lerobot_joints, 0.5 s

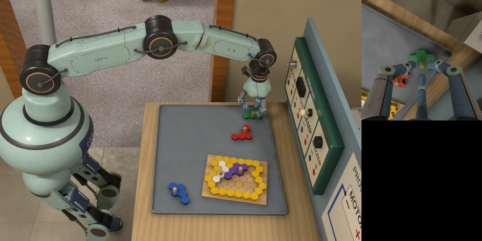R joints -12 64 41 -1 67 13, 664 148 873, 0 1 -100, 100 0 0, 29, tips 0 -23 147, 20 11 147, -19 11 146. Torso joints 287. Base. Camera 484 -912 1898, -6 69 -72, 100 8 -1
{"j1.pos": -12.2, "j2.pos": 64.0, "j3.pos": 41.3, "j4.pos": -1.4, "j5.pos": 67.4, "j6.pos": 12.6, "grip.pos": 20, "thumb_x.pos": 0.0, "thumb_y.pos": -22.7, "thumb_z.pos": 146.7, "index_x.pos": 19.8, "index_y.pos": 11.1, "index_z.pos": 147.0, "middle_x.pos": -19.1, "middle_y.pos": 11.3, "middle_z.pos": 146.3, "t1.pos": 287.0, "forward.pos": 0.0, "left.pos": 0.0, "turn_left.pos": 0.0}

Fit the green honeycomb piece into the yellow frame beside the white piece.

{"j1.pos": -12.0, "j2.pos": 66.0, "j3.pos": 40.6, "j4.pos": -1.4, "j5.pos": 66.1, "j6.pos": 12.5, "grip.pos": 12, "thumb_x.pos": 0.0, "thumb_y.pos": -15.6, "thumb_z.pos": 146.7, "index_x.pos": 12.6, "index_y.pos": 7.1, "index_z.pos": 146.1, "middle_x.pos": -13.9, "middle_y.pos": 8.2, "middle_z.pos": 146.4, "t1.pos": 287.0, "forward.pos": 0.0, "left.pos": -0.1, "turn_left.pos": 0.0}
